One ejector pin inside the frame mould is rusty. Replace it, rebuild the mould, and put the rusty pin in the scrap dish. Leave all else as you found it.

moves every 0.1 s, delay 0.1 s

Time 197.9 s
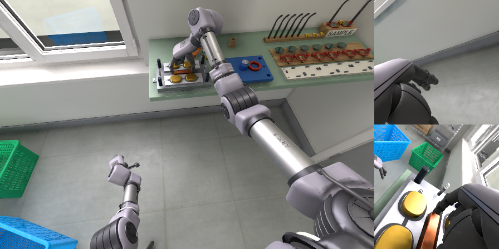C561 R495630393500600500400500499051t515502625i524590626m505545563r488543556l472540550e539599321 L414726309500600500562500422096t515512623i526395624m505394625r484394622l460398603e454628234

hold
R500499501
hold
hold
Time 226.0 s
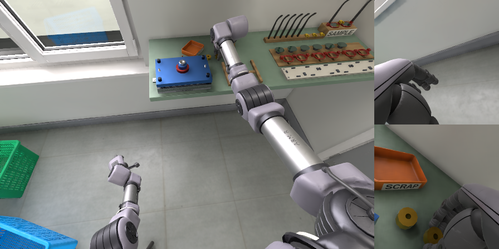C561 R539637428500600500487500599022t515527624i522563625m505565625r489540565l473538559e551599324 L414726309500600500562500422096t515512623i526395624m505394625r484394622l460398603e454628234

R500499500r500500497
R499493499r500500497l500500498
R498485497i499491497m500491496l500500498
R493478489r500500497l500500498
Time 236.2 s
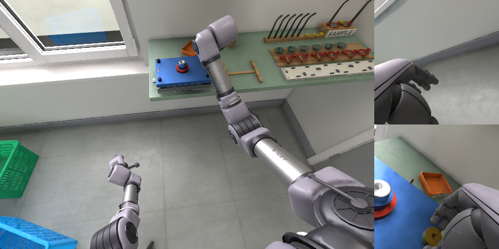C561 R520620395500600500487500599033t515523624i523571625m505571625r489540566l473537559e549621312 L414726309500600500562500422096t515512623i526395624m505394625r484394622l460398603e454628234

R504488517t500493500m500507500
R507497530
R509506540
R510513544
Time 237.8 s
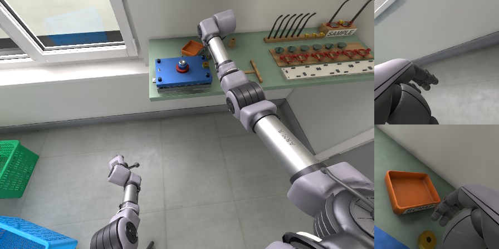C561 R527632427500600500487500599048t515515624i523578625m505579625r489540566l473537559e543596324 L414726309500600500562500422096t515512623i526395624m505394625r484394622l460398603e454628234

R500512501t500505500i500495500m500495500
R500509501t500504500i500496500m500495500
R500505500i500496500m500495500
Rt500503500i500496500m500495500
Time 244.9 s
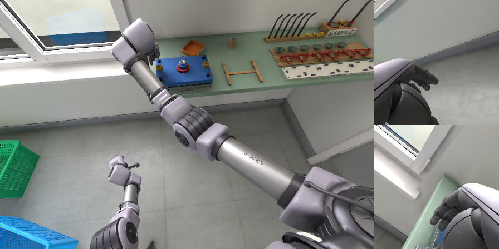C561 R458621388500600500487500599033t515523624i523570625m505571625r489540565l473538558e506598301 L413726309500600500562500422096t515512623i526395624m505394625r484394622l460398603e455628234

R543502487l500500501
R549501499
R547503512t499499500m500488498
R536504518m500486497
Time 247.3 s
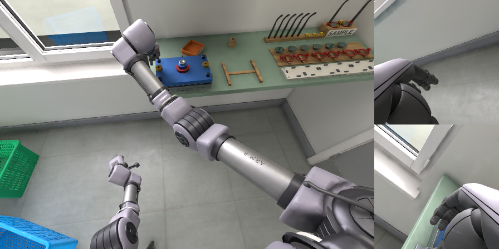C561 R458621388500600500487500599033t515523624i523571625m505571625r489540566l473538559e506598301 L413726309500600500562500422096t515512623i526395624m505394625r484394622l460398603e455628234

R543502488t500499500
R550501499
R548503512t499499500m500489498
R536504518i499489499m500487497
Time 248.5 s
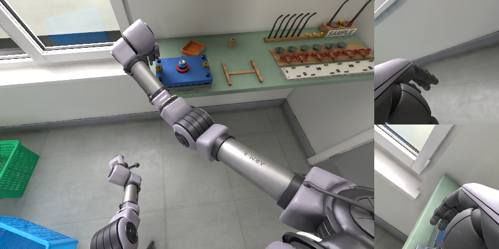C561 R458621388500600500487500599033t516523624i523571625m505571625r489540566l473538559e506599301 L413726309500600500562500422096t515512623i526395624m505394625r484394622l460398603e455628234

R544502488t499499500
R549501499
R548503512
R537504518i499490499m500486497
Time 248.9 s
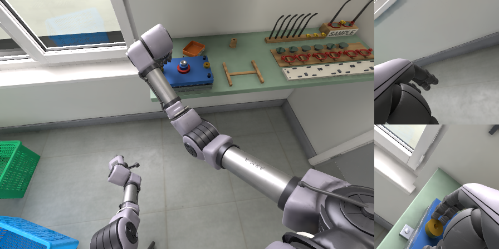C561 R474621385499600501486499599040t516523624i524580626m505576627r489540566l473538559e512612298 L413726310500600500562501422096t515512623i526395624m505394625r484394622l460398603e455628234

R507502521i499493499m500497499
R478499522i500498500
R458497513i500501500m500502500
R451499501i500501500
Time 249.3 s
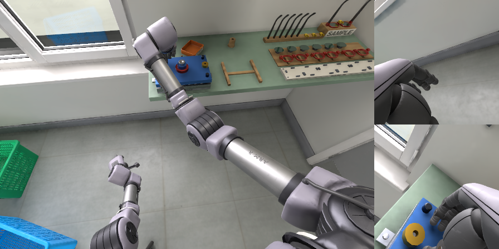C561 R473622394500600499487501599033t514522624i523570625m505570625r489540566l473538559e514607304 L413726310500600500562500422096t515512623i526395624m505394625r484394622l460398603e455628234

R456500486t507505500
R464499478t514516500
R491499478
R519500481t501502500
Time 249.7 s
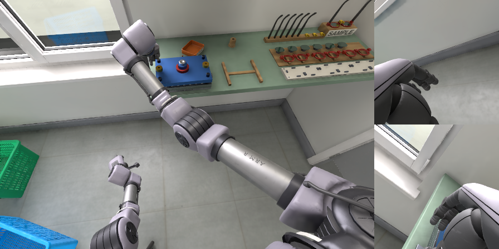C561 R458621388500600500487500599033t516523624i523571625m505571625r489540566l473538559e506599301 L413726309500600500562500422096t515512623i526395624m505394625r484394622l460398603e455628234

R531502498t499499500
R526501516
R518500517t499499500
Rm500497500
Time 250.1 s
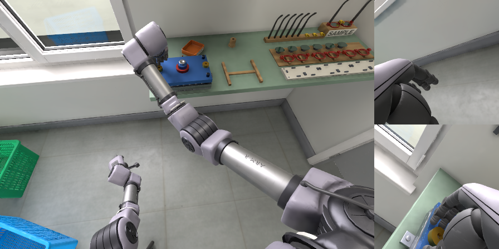C561 R468622389500600500487500599033t516523624i523571625m505572625r489540566l473538559e509607300 L413726309500600500562500422096t515512623i526395624m505394625r484394622l460398603e455628234

Rm500499500
hold
hold
hold
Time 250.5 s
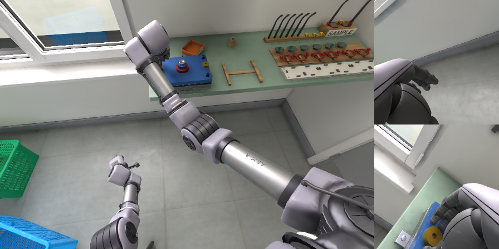C561 R469622389500600500487500599033t515523624i523571625m505570625r489540566l473538559e510606302 L413726309500600500562500422096t515512623i526395624m505394625r484394622l460398603e454628234

R513500489
R525501481
R529502492
R523503509i499491499
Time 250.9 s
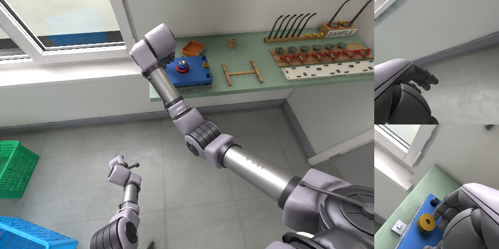C561 R476621385500600501487499599037t515523624i523578626m505570625r489540566l473538559e513613299 L413726310500600500562500422096t515512623i526395624m505394625r484394622l460398603e455628234

R502501521
R478498524i500499500
R459498516
R451500505
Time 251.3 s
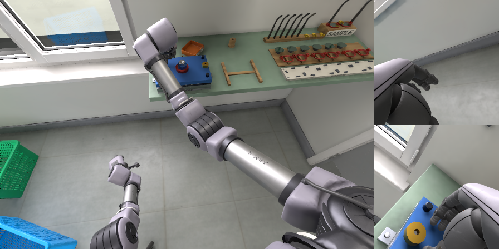C561 R473622393500600499487501599033t514522624i523570625m505570625r489540566l473538559e514607304 L414726310500600500562500422096t515512623i526395624m505394625r484394622l460398603e454628234

R455500492
R462499483t514515500i500501500
R490500480t508512499
R521500479t502503500
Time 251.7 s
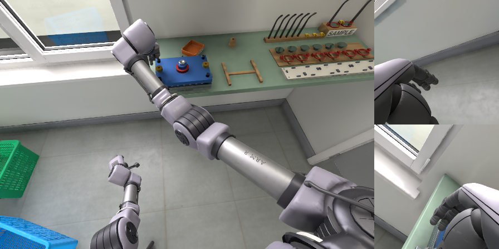C561 R458621389500600500487500599033t515522624i523571625m505570625r489540566l473538559e506597302 L413726309500600500562500422096t515512623i526395624m505394625r484394622l460398603e455628234

R543502484t499499500
R551501493
R546503505m500489498
R537504513i499489499m500487497
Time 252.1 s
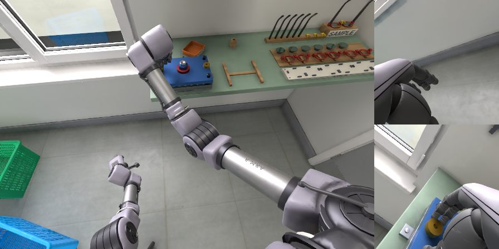C561 R474621385499600501486499599041t515523624i524582626m505576626r489540566l473538559e512612298 L413726310500600500562501422096t515512623i526395624m505394625r484394622l460398603e455628234

R508502519i499490499m500497499
R479499523i500498500m500500501
R456498517m500502501
R450499506i500502500
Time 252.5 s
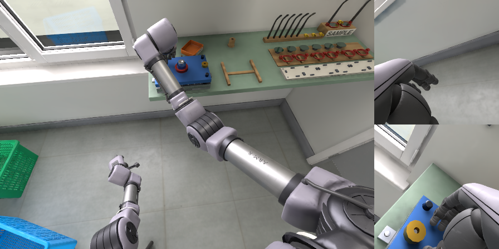C561 R473622393500600499487501599033t515522624i522569625m505570625r489540566l473538559e514608304 L414726310500600500562500422096t515512623i526395624m505394625r484394622l460398603e455628234

R455500492
R460499481t516511502m500501500
R476499475t521515502m500504501
R511499478t511509500
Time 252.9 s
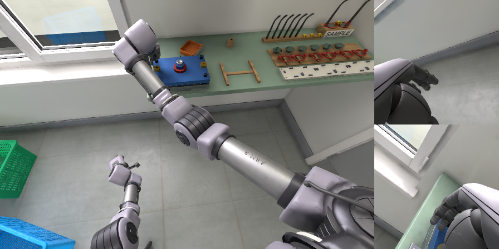C561 R459622389500600500487500599036t512520624i523571625m505570625r489540566l473538559e506598302 L414727309500600500562500422096t515512623i526395624m505394625r484394622l460398603e455628234

R544502485t502501500
R556502494
R548502506t497498500m500491498
R543503517i500495500m500483497
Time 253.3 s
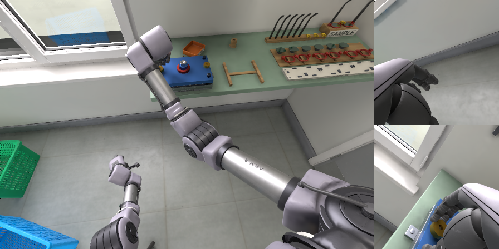C561 R470621384497600500484499599042t516524624i523576626m505585627r489540566l473538559e512612298 L413726310500600500562500422096t515512623i526395624m505394625r484394622l460398603e456628234

R529503524t499499500i499490499m500483496
R493501521m500496499
R468498505i500499500m500501501
R467498489i500501500m500503501
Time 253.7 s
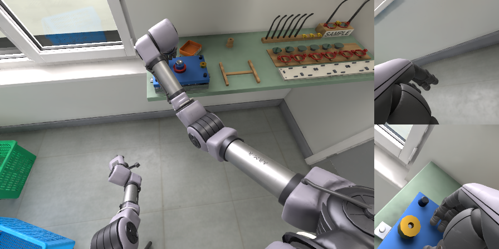C561 R475622392500600500487500599031t515523624i522569625m505568624r489540566l473538559e514608304 L415727310500600500562500422096t515512623i526395624m505394625r484394622l460398603e454628234

R484500489m500503501
hold
R502500501
hold
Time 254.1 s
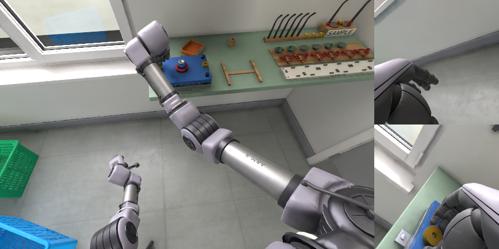C561 R469622389500600500487500599033t515522624i523570625m505571625r489540566l473538559e510606301 L414727309500600500562500422096t515512623i526395624m505394625r484394622l460398603e454627234

hold
hold
hold
hold
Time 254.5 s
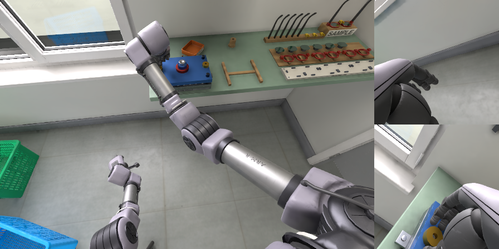C561 R469622389500600500487500599033t515523624i523570625m505571625r489540566l473538559e510607301 L414727309500600500562500422096t515512623i526395624m505394625r484394622l460398603e454628234

R499499500500501500500t500504500i500497500m500497500
Rt500506500i500496500m500495500
R500500500i500496500m500495500
Rt500500499i500496500m500495500
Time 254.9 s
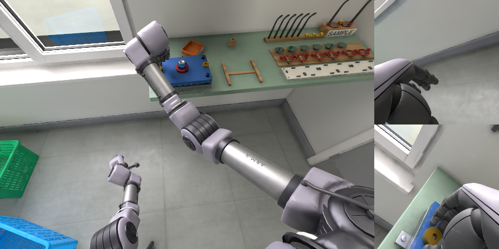C561 R469622389500600500488500599028t515525625i522568625m505568625r489540566l473538559e510606301 L413726309500600500562500422096t515512623i526395624m505394625r484394622l460398603e454628234

R500500501500499500500t500499500i500496500m500495500
Ri500496500m500495500
Ri500496500m500499500
Ri500495500m500501500
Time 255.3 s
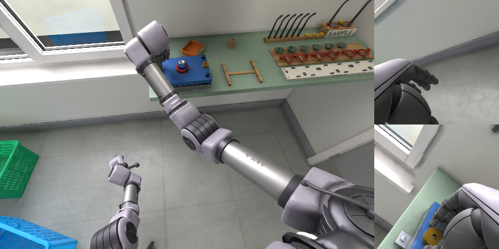C561 R469622389500600500487500599025t515524625i522564625m505563626r489540566l473538559e510606301 L414726309500600500562500422096t515512623i526395624m505394625r484394622l460398603e454628234

Rt500507499i500498500m500497499
Rt501517496i500494498m500491497r500500498l500500498
R501500499500502500500t501516496m500492497r500500497
R501500499500508500500t501517495i499493497m500492496l500500497
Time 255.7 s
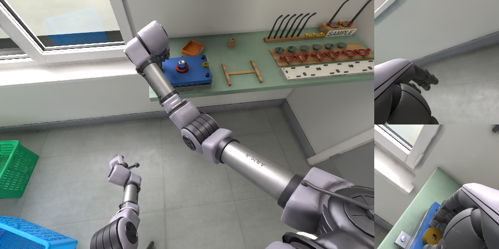C561 R469622389500600500488500599022t515526625i522562626m505563626r489540565l473538558e510606301 L414726309500600500562500422096t515512623i526395624m505394625r484394622l460398603e454628234

R500500500500515500500t502519495i499491497m500490496r500500497
R500500500500522500500t503521494i499489496m500488495r500500497l500500498
R501500500500525500500t505524492i499489496m500486494l500500498
R501500500500520500500t507526491i499488495m500484493r500500497l500500498
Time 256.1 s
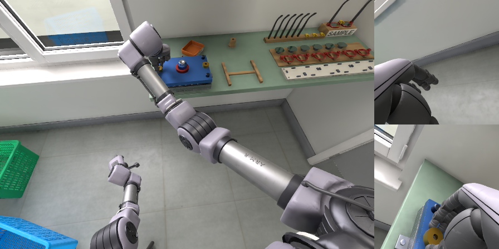C561 R469622389500600500513500599021t511527624i522562625m505564626r489540561l473538556e508604301 L413726309500600500562500422096t515512623i526395624m505394625r484394622l460398603e455628234

R501500499500496500500t509528491i499488496l500500498
R501500499m500483493r500501497l500501498
Rt511528490l500501498
hold
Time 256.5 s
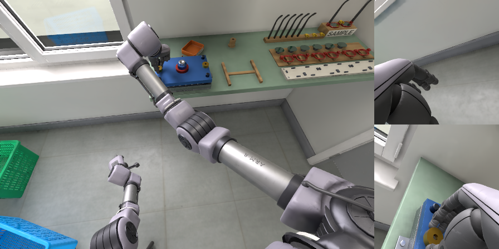C561 R469622389499600500514500599021t512527624i522562625m505564626r488541558l473538553e507603301 L414727309500600500562500422096t515512623i526395624m505394625r484394622l460398603e454628234

Rr500501499l500501498
Rt507521494i499490497m500487495l500501499
Rt502507499i500497499m500495499l500500501
Rt500499500i500501500m500501500r500499501l500499501
hold
Rt501500500i500501500
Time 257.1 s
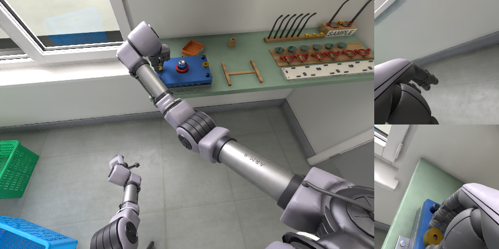C561 R469622389499600500514500599024t511525624i522563625m505565626r488542557l473539552e507603301 L413726309500600500562500422096t515512623i526395624m505394625r484394622l460398603e455628234

Rt501500500i500501500m500501500
R501499500t501497500i500503500m500503500
R500492500t501495499i501507499m500507499r500500502l500500502
R502483500t502496500i501508500m500505499r500499505l500499504
R510479501500498500500t502499500i500505500r500499506l500499505
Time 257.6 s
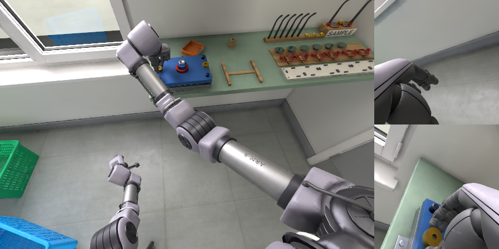C561 R469621389500600500514500599030t512523624i522567625m505569626r488541558l473538553e507602301 L414726309500600500562500422096t515512623i526395624m505394625r484394622l460398603e454628234

R521480503500497500500t502502501i500501501r500499506l500499505
R535485504500495500500t501502500m500499500r500500504
R545490505500493500500i500499500
R550494506499493499500
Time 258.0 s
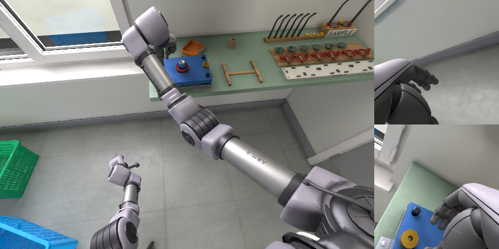C561 R478612390499600500509500600034t514522625i523571626m505572625r489540565l473537559e511603304 L413726309500600500562500422096t515512623i526395624m505394625r484394622l460398603e455628234

R552496506499493499500
R550500506500493500500
R550503506500493500500
R549507505500493500500
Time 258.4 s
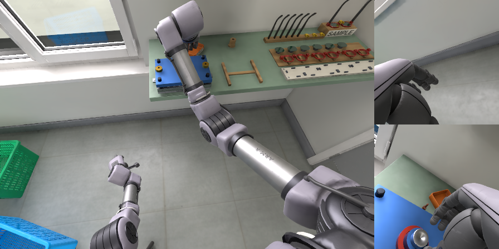C561 R500611393500600500498500600033t514523624i523571625m505571625r489540566l473537559e527612310 L413726309500600500562500422096t515512623i526395624m505394625r484394622l460398603e454628234

R545511505500493500500
R532517504499495500500
R517520502
R506518501500499500500
